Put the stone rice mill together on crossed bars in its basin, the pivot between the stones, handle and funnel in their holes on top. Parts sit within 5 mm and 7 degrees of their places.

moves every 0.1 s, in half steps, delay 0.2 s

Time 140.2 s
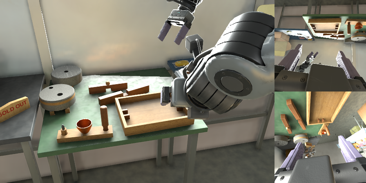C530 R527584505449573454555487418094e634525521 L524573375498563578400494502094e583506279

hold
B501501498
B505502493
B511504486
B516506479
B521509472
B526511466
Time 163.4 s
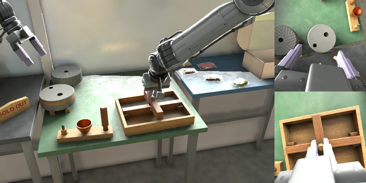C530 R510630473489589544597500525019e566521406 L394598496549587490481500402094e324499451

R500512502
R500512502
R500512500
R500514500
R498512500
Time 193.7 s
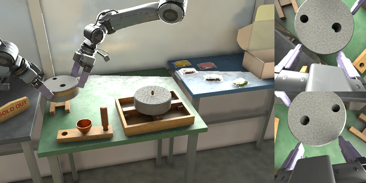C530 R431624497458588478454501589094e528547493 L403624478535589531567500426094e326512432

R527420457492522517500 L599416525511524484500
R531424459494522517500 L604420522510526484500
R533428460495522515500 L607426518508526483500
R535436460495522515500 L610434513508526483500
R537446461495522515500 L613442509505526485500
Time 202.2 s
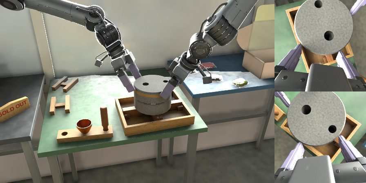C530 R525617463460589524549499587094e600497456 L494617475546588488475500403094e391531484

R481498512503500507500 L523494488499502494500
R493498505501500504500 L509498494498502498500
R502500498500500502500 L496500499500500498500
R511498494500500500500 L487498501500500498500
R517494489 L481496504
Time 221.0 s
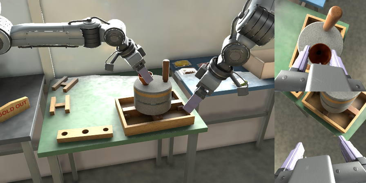C530 R540606425460589524549499587094e601494451 L505607470547586519537500407055e390554441

L500508500
hold
hold
hold
L500500500500500500521
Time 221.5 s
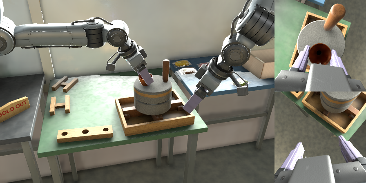C530 R540606425460589524549499587094e601494451 L505609470545588518537500407055e393554441

hold
hold
hold
hold
hold
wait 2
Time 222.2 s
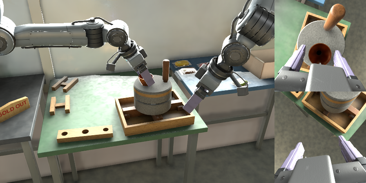C530 R540606426460589524549499587094e601494451 L505609470545588518537500407076e393554441

hold
L496492497
L491482496
L481470492
L472460488e473498490
L455456482e458496485
L439460477e444494474
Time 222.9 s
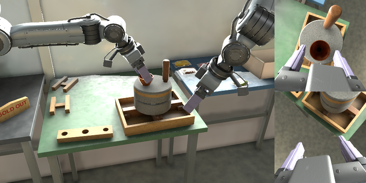C530 R540606426460589524549499587094e601494451 L503605469545588518537500407076e390554439

L432470472e435490470
L434480472e435486476
L451488480e450486486
L470494488e467490491
L487498495e485494495
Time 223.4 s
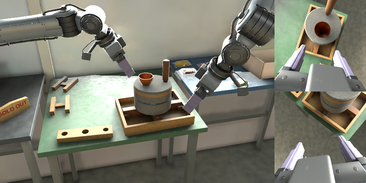C530 R539606425460589524549499587094e601494451 L486595462545588518537500407076e375552433

Le496498497
hold
hold
hold
hold
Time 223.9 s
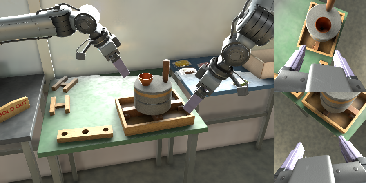C530 R540606426460589524549499587094e601494451 L483595461545588518537500407076e371550432

hold
hold
hold
hold
hold
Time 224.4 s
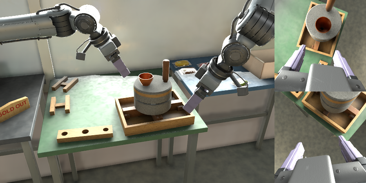C530 R540606426460589524549499587094e601494451 L483595461545588518537500407076e371550432

done
